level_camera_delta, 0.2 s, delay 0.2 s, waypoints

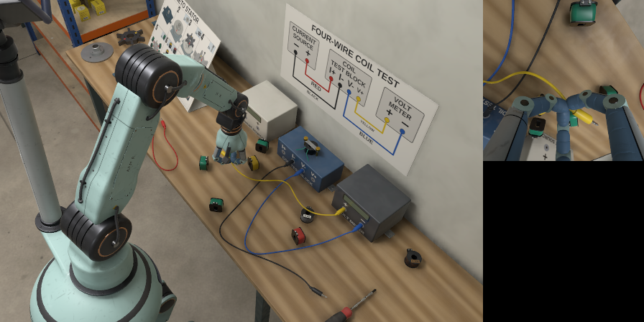R -32 1077 888, 0 100 1, -77 -1 64, 0, tips 0 0 133, 10 7 133, -8 4 132. Base. Camera 1173, 0 77 64, 100 0 0

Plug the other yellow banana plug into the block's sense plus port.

R567500468500567500505t500514488i481488483m516491484 B500500500
